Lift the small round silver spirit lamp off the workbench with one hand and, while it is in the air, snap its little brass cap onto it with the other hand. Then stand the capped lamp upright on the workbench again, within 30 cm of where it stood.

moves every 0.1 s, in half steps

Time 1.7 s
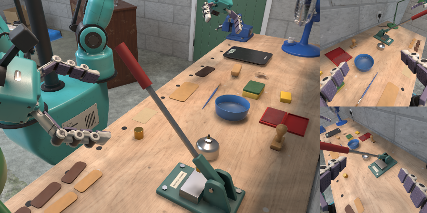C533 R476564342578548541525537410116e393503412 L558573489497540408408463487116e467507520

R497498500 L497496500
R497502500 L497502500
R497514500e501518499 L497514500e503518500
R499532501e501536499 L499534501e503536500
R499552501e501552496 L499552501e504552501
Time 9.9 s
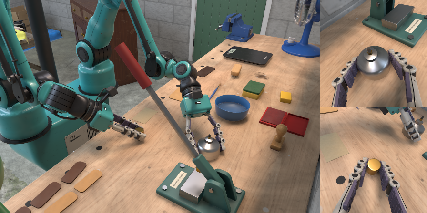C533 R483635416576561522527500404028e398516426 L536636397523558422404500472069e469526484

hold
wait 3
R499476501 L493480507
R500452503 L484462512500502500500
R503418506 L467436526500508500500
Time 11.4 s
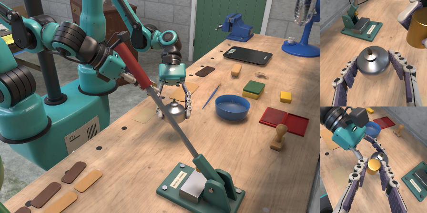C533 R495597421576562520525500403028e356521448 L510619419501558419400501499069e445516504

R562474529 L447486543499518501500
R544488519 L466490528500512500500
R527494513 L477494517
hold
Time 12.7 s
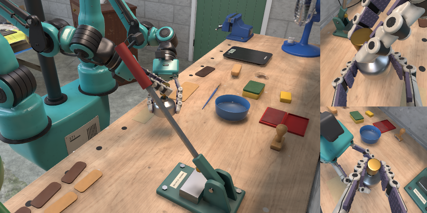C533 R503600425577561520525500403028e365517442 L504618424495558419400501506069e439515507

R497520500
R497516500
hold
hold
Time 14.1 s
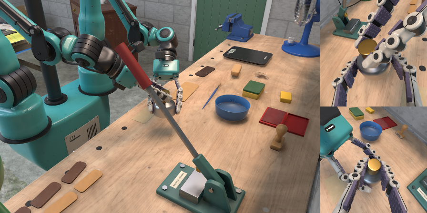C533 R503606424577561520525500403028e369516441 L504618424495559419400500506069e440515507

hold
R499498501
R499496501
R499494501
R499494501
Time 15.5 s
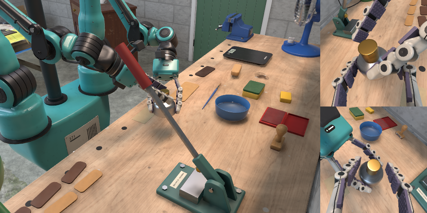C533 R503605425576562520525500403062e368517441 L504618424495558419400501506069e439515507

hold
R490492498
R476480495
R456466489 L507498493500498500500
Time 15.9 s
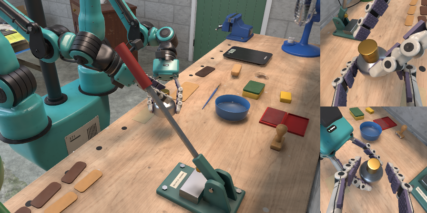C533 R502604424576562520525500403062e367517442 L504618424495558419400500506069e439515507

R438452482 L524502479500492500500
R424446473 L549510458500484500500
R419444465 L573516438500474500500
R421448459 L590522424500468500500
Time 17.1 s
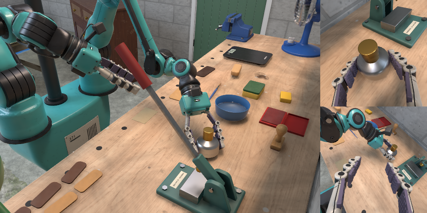C533 R480590413576562520525500403062e348528463 L535634398523558422404501472069e468525485

L503512497
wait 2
R499496501
L499498501500500500500
L499498501500500500540
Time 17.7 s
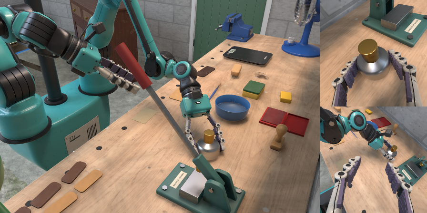C533 R480590413576562520525500403062e348528463 L536636397523558422404500472069e469526484

L499498501500500500540
L499498501500500500540
L499498501500500500540
hold
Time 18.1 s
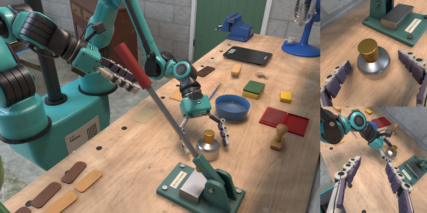C533 R480590413576562520525500403062e348528463 L536636397523558422404500472116e470526484

hold
L499494504
L494482520
L488466542
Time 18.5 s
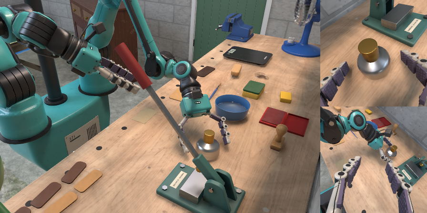C533 R480590413576562520525500403062e348528463 L536636398523558422404500472115e469526485

L479446568
L473434587
L472428591
L473434587
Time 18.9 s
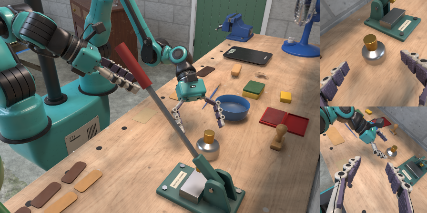C533 R480590413576561520525500403062e348528463 L532627410523559422404500472115e459520495

L479446568
L485462548
L491478525
hold
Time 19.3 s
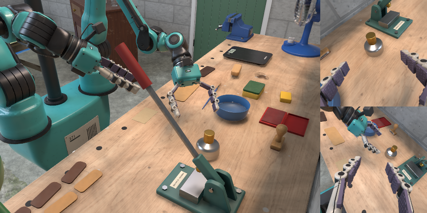C533 R480590413576562520525500403062e348528463 L529620420522559422404500472115e449516502

hold
hold
hold
hold
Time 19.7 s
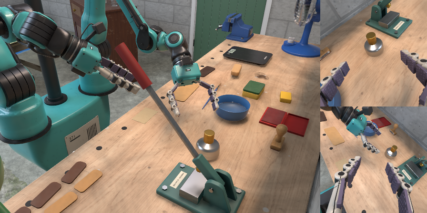C533 R480590413576562520525500403062e348528463 L529620420523558422404500472115e449516502

hold
hold
hold
hold
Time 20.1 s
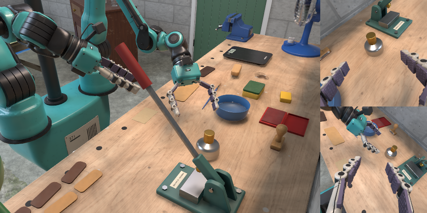C533 R480590413576562520525500403062e348528463 L529620420523558422404500472115e449516502

done
